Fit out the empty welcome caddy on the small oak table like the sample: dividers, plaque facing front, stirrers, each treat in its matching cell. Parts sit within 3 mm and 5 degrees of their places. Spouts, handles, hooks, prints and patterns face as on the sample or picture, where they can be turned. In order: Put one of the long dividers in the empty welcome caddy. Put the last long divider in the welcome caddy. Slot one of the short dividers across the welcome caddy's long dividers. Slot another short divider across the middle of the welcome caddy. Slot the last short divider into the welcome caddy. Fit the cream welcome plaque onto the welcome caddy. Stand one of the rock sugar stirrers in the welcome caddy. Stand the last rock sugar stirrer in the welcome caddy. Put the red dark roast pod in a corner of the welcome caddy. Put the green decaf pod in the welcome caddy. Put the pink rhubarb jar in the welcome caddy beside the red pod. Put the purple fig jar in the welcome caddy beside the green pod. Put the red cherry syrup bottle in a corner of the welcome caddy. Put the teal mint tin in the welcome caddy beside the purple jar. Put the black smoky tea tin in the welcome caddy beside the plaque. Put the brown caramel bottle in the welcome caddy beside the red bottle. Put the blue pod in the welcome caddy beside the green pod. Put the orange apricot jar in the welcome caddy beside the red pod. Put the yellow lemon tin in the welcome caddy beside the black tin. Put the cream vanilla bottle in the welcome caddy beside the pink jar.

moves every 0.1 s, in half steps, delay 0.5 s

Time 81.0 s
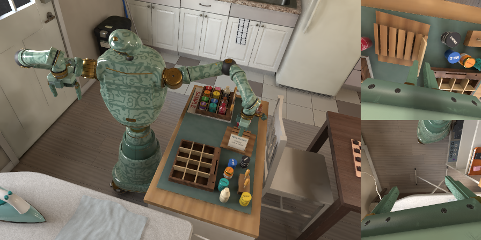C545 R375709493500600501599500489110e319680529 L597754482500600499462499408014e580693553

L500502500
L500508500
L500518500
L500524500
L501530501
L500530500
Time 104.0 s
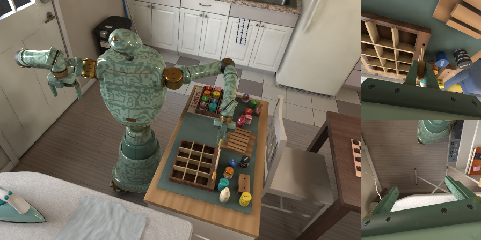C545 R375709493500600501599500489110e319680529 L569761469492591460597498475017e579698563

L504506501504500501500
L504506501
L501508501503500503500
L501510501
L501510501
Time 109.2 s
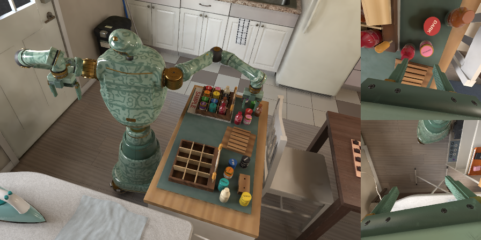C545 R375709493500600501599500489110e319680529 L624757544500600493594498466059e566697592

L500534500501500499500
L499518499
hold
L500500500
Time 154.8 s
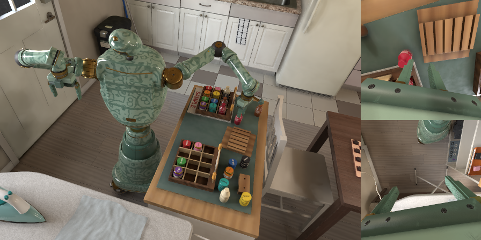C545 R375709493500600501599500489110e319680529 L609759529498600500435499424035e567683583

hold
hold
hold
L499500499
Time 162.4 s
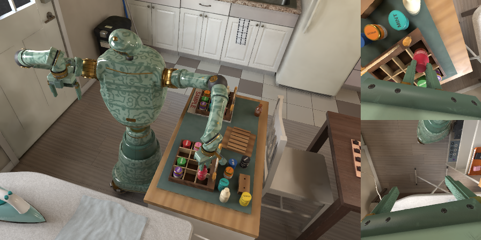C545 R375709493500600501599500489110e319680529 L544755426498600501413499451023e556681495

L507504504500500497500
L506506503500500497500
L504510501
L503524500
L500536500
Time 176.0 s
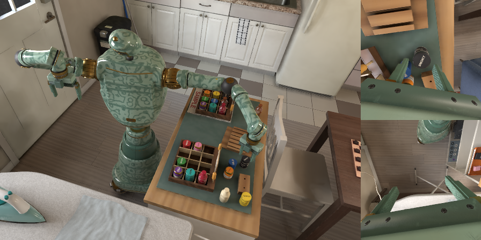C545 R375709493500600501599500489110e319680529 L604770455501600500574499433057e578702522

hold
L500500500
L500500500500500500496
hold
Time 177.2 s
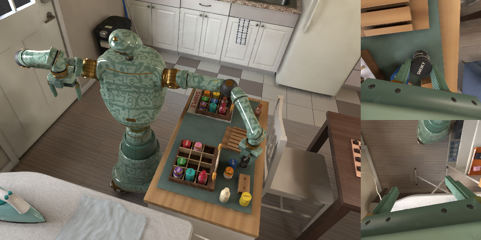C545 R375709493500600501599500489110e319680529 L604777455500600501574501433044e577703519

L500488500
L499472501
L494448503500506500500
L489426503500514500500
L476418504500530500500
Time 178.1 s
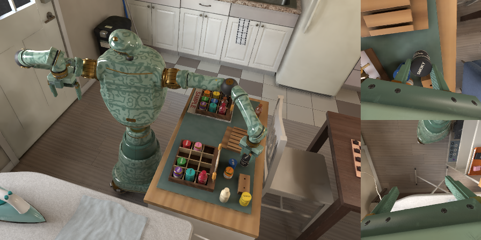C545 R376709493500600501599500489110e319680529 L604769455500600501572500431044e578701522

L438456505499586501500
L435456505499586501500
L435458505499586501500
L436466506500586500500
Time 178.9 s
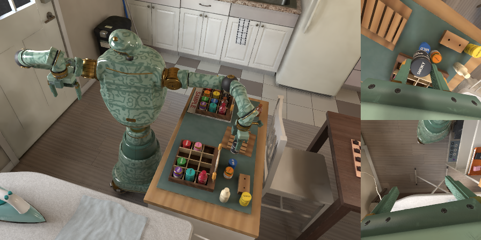C545 R375709493500600501599500489110e319680529 L582744456499600499480499402044e580702528

L438502505500582500500
L442518504500576500500
L449538502500570500500
L463562502499552501500
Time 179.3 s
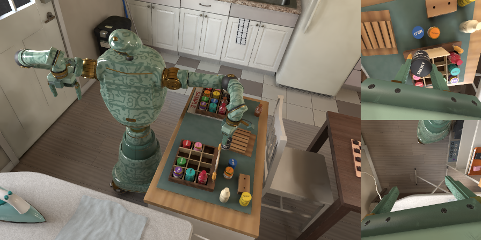C545 R375709493500600501599500489110e319680529 L569739457498600499426498433044e579701527

L476578501499536501500
L487578501499518501500
L494564500497506500500
L499546501
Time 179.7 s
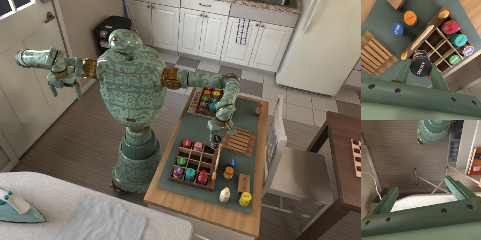C545 R375709493500600501599500489110e319680529 L556742458499600501401499485044e579699525

L501528501500500500500
L501512501
L500502500
hold
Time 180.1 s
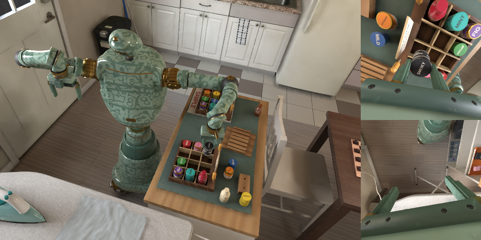C545 R375709493500600501599500489110e319680529 L552757458498600500400498509044e579704525

hold
L503500500
L504502501499500499500
L506506500
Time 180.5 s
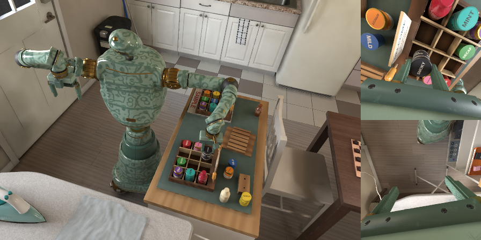C545 R375709493500600501599500489110e319680529 L551763458498600500400498509044e579705525

L506506500497498497500
L504508501
L503512500
L501526501
L501536501
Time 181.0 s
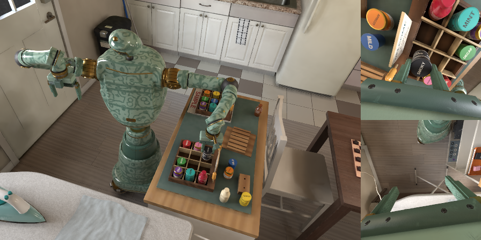C545 R375709493500600501599500489110e319680529 L552763458499600500400499509044e579705525

L500540500
L500534500
L500524500
L500512500
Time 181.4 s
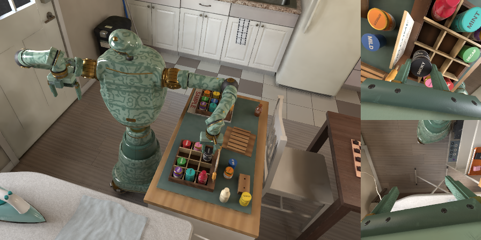C545 R375709493500600501599500489110e319680529 L553766458500600499400500508044e580706526

L500504500
hold
hold
L500502500500500500510
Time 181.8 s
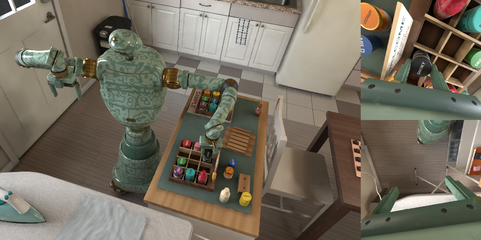C545 R375709493500600501599500489110e319680529 L553774458500600499400500508044e579706525

L500502500500500500507
hold
hold
L500496503
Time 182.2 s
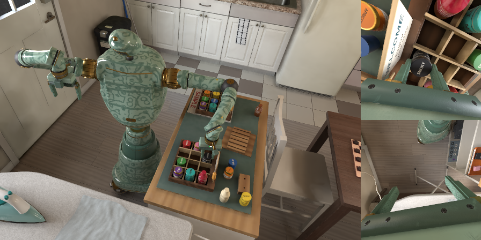C545 R375709493500600501599500489110e319680529 L553775458500600499400500508044e579706524

L500486503
L500474500
L500454500
L500438503
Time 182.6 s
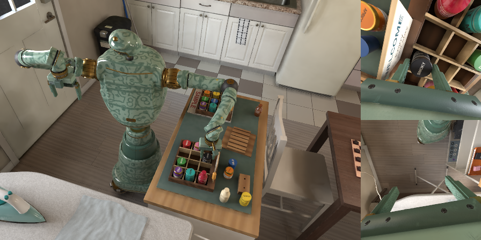C545 R375709493500600501599500489110e319680529 L553775458500600499400500508051e579706524

L504424501500498500500
L511422497500496500496
L533434493500492500500
L557454489500486500496
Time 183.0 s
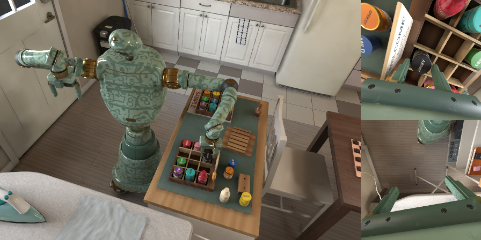C545 R375709493500600501599500489110e319680529 L553770458500600499400500508051e580706525

L586476488501480501496
L608490487501474501496
L617498494500472500496
L620500503500472497496
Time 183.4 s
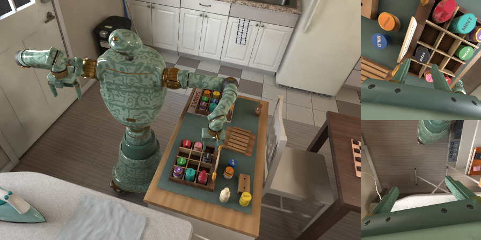C545 R375709493500600501599500489110e319680529 L556754457500600498400500505047e580704526

L620502514501472499496
L621502521500472500500
L618504530499474499500
L614504539500474497500
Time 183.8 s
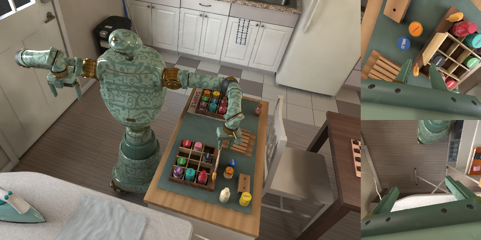C545 R375709493500600501599500489110e319680529 L577751455499600499401499487039e580705527

L610504552501472499500
L605502562501472499500
L594504576500472497500
L583504587500472497500
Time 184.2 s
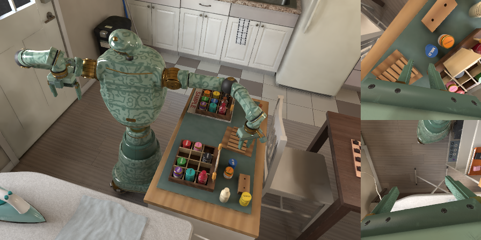C545 R375709493500600501599500489110e319680529 L603751459498600498405498468035e580706528

L571506598500470500500e507548527
L561504605503468500500
L553506614504466499500
L544506614501466499500
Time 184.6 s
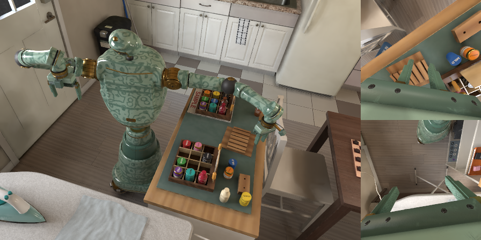C545 R375709493500600501599500489110e319680529 L624752472499600498414498449035e581709529

L538506616503466500500
L534506621504464499500e502522540
L528506621504462499500e502512554
L523502623504460499500e502506562
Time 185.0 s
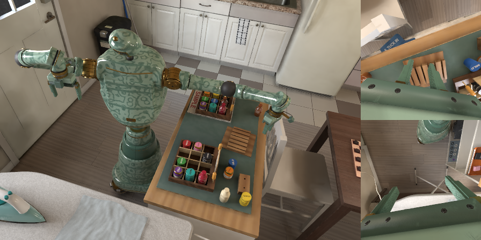C545 R375709493500600501599500489110e319680529 L637753494498600498428497431035e581719534

L516502622503456500500e499502571
L513504622503452500500e496496576
L509504617504452499500e494498571
L503508612504454499500
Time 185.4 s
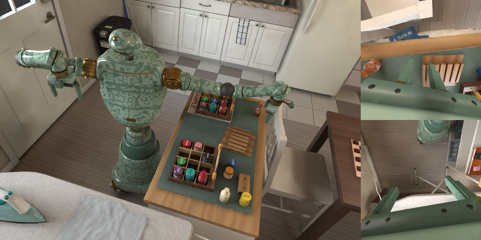C545 R375709493500600501599500489110e319680529 L644754519498600497448497415035e581724543

L500516589503460500500
L499522562503470500500
L500524534503484500500
L500520514
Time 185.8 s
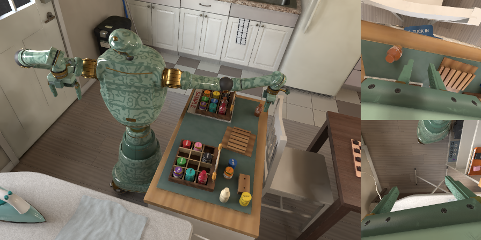C545 R375709493500600501599500489110e319680529 L647755544499600498479498402035e581724558

L499510504500498500500
hold
hold
hold
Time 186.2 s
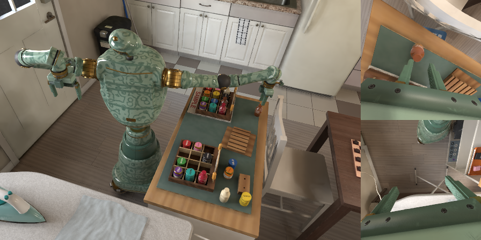C545 R375709493500600501599500489110e319680529 L646759559499600499501499400035e579727565

L503502500501500499500
L504506501
L503512503503500497500
L504518504503498497496
L503522503
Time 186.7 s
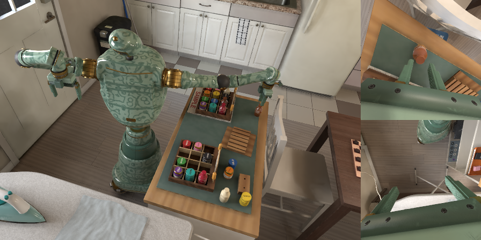C545 R375709493500600501599500489110e319680529 L646761559499600499502499400035e578728565

L503524500501500499496
L501520501
L501512501500500500500
hold
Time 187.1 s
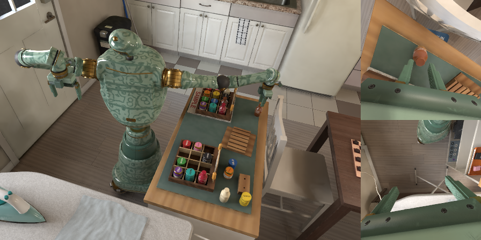C545 R375709493500600501599500489110e319680529 L647763560501600501503501400032e578729565

L500500500
hold
L500500500500500500496
hold
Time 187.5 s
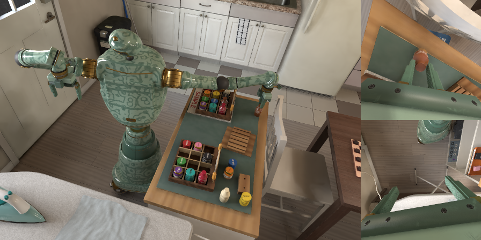C545 R375709493500600501599500489110e319680529 L648767560501600502503502400028e577731565

L500500500500500500496
hold
L499500501500500500496
hold
hold
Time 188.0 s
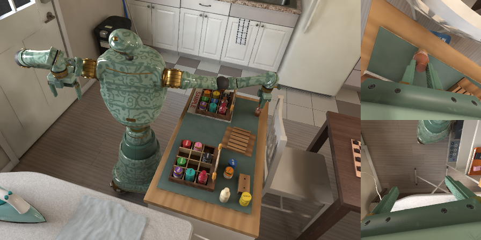C545 R375709493500600501599500489110e319680529 L648768560501600501503501400024e578731565

hold
hold
hold
hold
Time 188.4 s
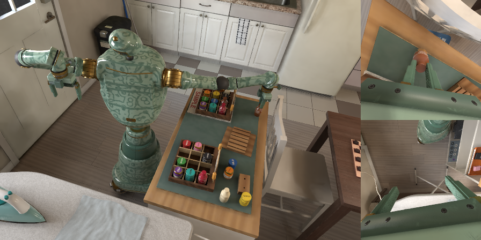C545 R375709493500600501599500489110e319680529 L648768560501600501503501400023e577731565

hold
L496492499
L494480494
L485466481500502500500
L471458464500506500500e496500518
L451458444500510500500e490492544
L436462429499512501500
L424468417497514503500
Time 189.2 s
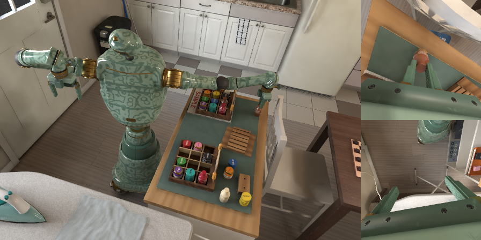C545 R376709493500600501599500489110e319680529 L647766559501600501503501400023e577731565

L422470411499514504500
L420472410499514504500
L420472410500514503500e503474503
L420472410499514501500e510482485
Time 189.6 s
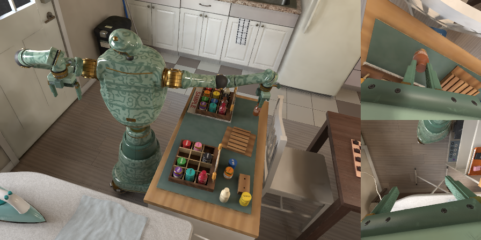C545 R376709493500600501599500489110e319680529 L638758548502600502497502400023e575730573

L420470407499514501500e513486473
L420472410500514503500e516488462
L420470410500514503500e517486455
L422472409499514501500e518484449
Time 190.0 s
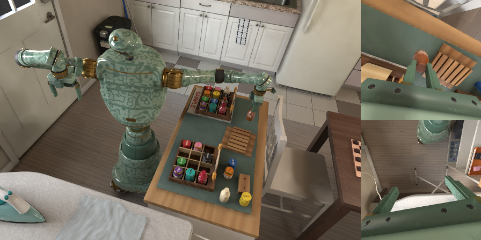C545 R375709493500600501599500489110e319680529 L622752529501600501487501401023e575724577

L422472409499516501500e518482438
L420470410499516501500e516480431
L420470410499514501500e515478427
L420472410499514501500e511476419
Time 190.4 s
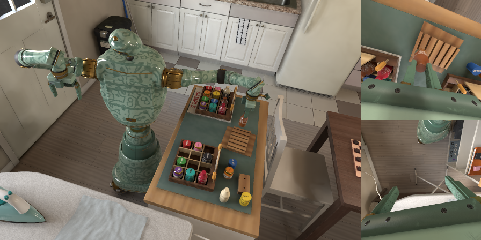C545 R375709493500600501599500489110e319680529 L605746510500600501477501403023e578721570

L420472410499514501500e507478412
Re500500500 L422472411499514501500e498480407
L422472411499514501500e494474405
L423474410497514500500e487462409
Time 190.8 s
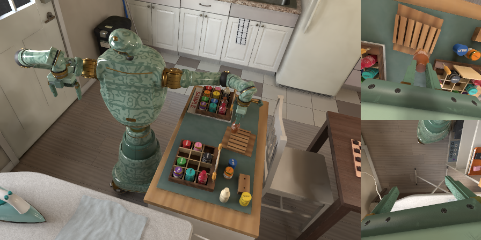C545 R375709493500600501599500489110e319680529 L589741491500600500466500406023e582716555

Re501500501 L422484411497514500500e481450418
L425500414499514501500e477446428
L430514417497512500500e472448432
L439544429497512500500e475470443
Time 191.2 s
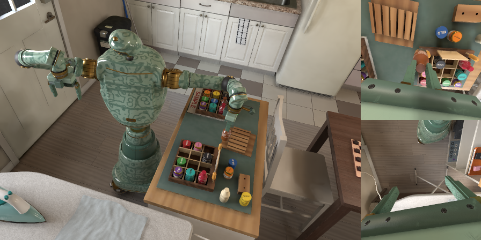C545 R376709493500600501599500489110e319680529 L572735471499600500456500410023e582711536

L451566442497510500500e479482459
L467576457497506500500e485490470
L476572470497504500500e488496476
L486556483e492500483
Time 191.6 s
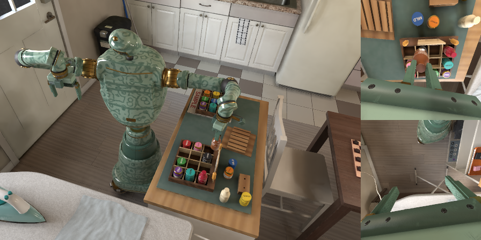C545 R375709493500600501599500489110e319680529 L557736453499600500448500415023e577701519

L494532491499502501500e497502494
L500514500
hold
hold
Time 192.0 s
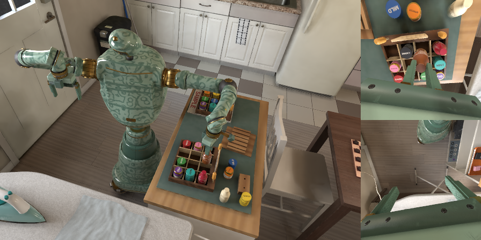C545 R375709493500600501599500489110e319680529 L548751443499600500443499418023e573698511

L500498500
hold
L501500501501500499500
L504502501
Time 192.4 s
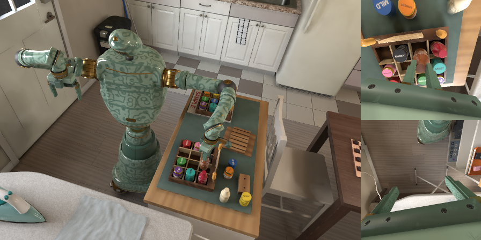C545 R375709493500600501599500489110e319680529 L548755442499600499443498418023e573698511

L506502500500500497500
L506504500500500497500
L504506501
L504510501501498499500
